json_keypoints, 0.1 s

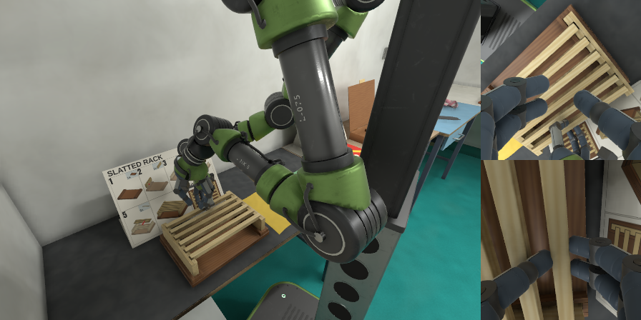R 428 81 98, 4 0 -100, 98 -22 4, 11, tips 0 -14 145, 12 14 146, -12 13 146. L 308 219 271, -1 0 -100, 87 50 -1, 22, tips 0 20 145, 12 -19 146, -12 -19 146. Base. Camera -137 575 734, 53 -68 -51, -80 -61 -2
{"right": {"points": [423.5, 80.9, 218.2, 413.3, 84.3, 97.7, 443.4, 77.6, 98.9], "thumb": [0.0, -14.4, 144.8], "index": [11.5, 13.7, 146.3], "middle": [-11.5, 13.4, 146.5]}, "left": {"points": [308.9, 218.7, 390.6, 326.0, 229.0, 270.5, 289.9, 208.3, 270.8], "thumb": [0.0, 20.0, 145.2], "index": [11.5, -18.6, 146.3], "middle": [-11.5, -18.8, 146.3]}, "base": [0.0, 0.0, 0.000]}

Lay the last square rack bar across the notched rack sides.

{"right": {"points": [423.0, 81.0, 218.1, 418.2, 83.2, 97.8, 437.7, 78.8, 98.6], "thumb": [0.0, -8.4, 142.8], "index": [11.5, 7.2, 144.3], "middle": [-11.5, 6.9, 144.0]}, "left": {"points": [308.7, 218.7, 390.6, 329.3, 231.1, 270.5, 286.3, 206.5, 270.8], "thumb": [0.0, 27.5, 145.2], "index": [11.5, -26.1, 146.3], "middle": [-11.5, -26.3, 146.3]}}
